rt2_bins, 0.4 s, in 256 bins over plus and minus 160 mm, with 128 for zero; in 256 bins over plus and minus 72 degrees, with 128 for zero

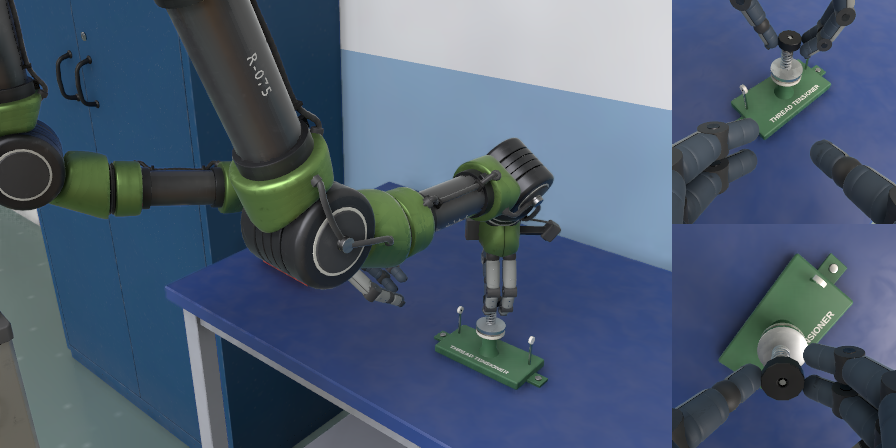R 591 -155 110, -1 -1 -100, -65 -76 1, 26, tips 0 -23 145, 12 21 146, -12 19 145. L 480 -58 130, 60 -51 -62, -65 -76 0, 34, tips 0 26 145, 12 -25 147, -12 -25 147. Base. Camera -198 -751 708, 57 69 -44, 76 -65 -3

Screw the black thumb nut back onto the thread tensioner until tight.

0 127 128 128 128 127 213 201 128 128 128 128 128 128 128 128 128 128 128 128 128 128 128 186 128 128 128 128 128 128 128 128 128 128 128 128
